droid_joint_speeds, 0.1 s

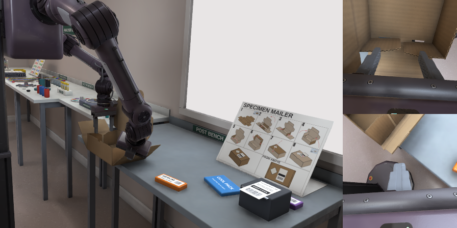R joints -24 79 -33 99 -16 24 50, 297 -305 95, 27 66 -70, 71 -63 -32, 0. L joints 60 29 -99 92 -66 -27 60, 382 91 86, 0 0 -100, -100 -2 0, 69. Torso joints 930. Base. Camera -266 -1240 505, 61 76 -22, 79 -61 6

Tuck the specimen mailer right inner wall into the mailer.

[0.29, -0.27, -0.03, 0.06, -0.29, -0.31, -0.04, 1.00, 0.00, 0.00, 0.00, 0.01, 0.00, 0.00, 0.00, 0.36, 0.000, 0.000, 0.000, 0.00]
